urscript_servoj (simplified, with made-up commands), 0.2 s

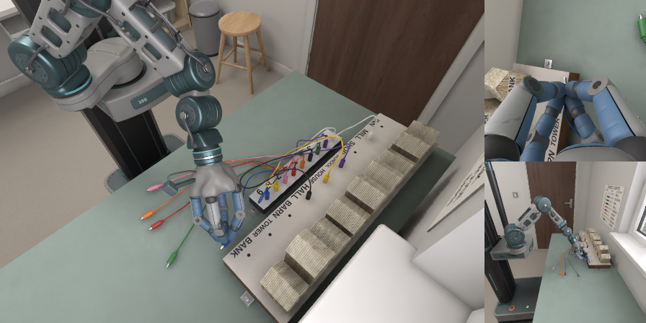R joints 66 -91 43 107 37 4 -119, 626 -138 822, 55 -40 -73, -47 58 -67, 4, tips 0 -10 157, 11 0 157, 0 13 160, -13 0 160. Torso joints 553. Camera 841 -270 1404, -43 41 -80, 74 68 -5
servoj([1.1557, -1.5943, 0.7524, 1.8715, 0.6378, 0.0734, -2.0804])
rq_move(249)
set_thumb([0.000, -0.010, 0.157])
set_index([0.011, 0.000, 0.157])
set_middle([0.000, 0.013, 0.160])
set_ring([-0.013, 0.000, 0.160])
set_torso([0.553])

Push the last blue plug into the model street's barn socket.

servoj([1.1405, -1.5685, 0.7987, 1.8439, 0.6329, 0.0477, -2.0730])
rq_move(255)
set_thumb([0.000, -0.008, 0.156])
set_index([0.008, 0.000, 0.155])
set_middle([0.000, 0.002, 0.155])
set_ring([-0.002, 0.000, 0.155])
